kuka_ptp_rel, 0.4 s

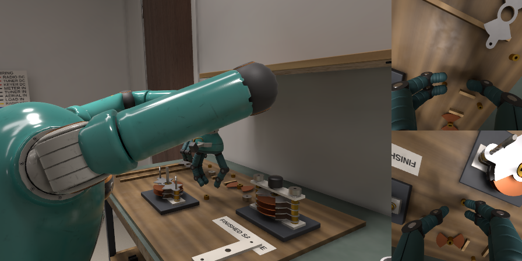R joints 130 53 -87 106 107 -82 -36, 457 -49 73, 0 0 -100, -43 90 0, 29, tips 0 -23 145, 12 22 146, -12 22 147. L joints 118 65 -79 95 -77 90 77, 535 175 73, -3 -1 -100, 94 35 -3, 31, tips 0 25 130, 12 -24 131, -12 -23 130. Torso joints 382. Base. Camera 40 -736 346, 47 87 -15, 87 -48 -4

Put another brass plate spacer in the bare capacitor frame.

R: PTP_REL {A1 -0.33, A2 -2.35, A3 0.06, A4 -1.06, A5 -0.58, A6 0.56, A7 1.81}
L: PTP_REL {A1 -2.92, A2 -3.53, A3 -0.83, A4 -21.35, A5 -0.40, A6 1.07, A7 -9.31}
L: GRIP(31.4)
